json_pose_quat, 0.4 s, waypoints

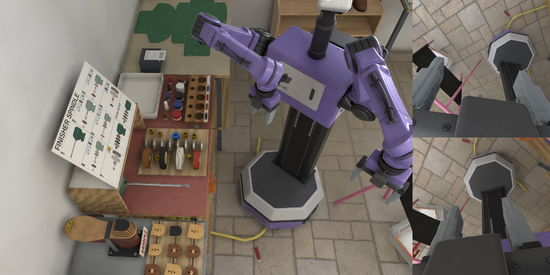R 361 -1 405, -2 1 -100, -8 -100 -1, 54. L 423 414 492, 0 0 -100, 0 -100 0, 94. Camera 1018 396 1347, -40 -42 -82, -69 73 -4
{"right": {"position": [0.361, -0.001, 0.405], "rotation": [0.005, -0.999, 0.041, 0.009], "gripper": 0.054}, "left": {"position": [0.423, 0.414, 0.492], "rotation": [0.001, 1.000, 0.000, 0.000], "gripper": 0.094}}

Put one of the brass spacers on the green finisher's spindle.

{"right": {"position": [0.377, -0.130, 0.275], "rotation": [0.031, -0.969, 0.239, 0.048], "gripper": 0.030}, "left": {"position": [0.423, 0.413, 0.492], "rotation": [0.000, 1.000, 0.000, 0.000]}}
